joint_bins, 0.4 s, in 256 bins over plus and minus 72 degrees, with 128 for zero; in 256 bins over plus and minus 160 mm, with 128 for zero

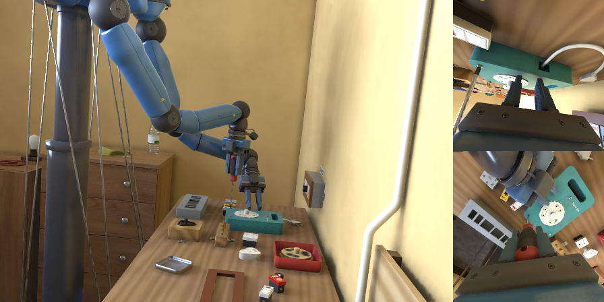R joints -47 30 73 0 -103 168, 440 169 185, -1 -1 -100, 86 -51 0, 33. L joints 16 13 63 46 -80 -100, 528 177 60, 20 -68 -70, 96 28 0, 29. Torso joints 830. Base. Camera 576 -1520 489, -10 99 -14, 99 11 9

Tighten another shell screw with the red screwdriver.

128 128 129 127 128 59 0 128 128 128 128 128 128 79 128 128 128 128
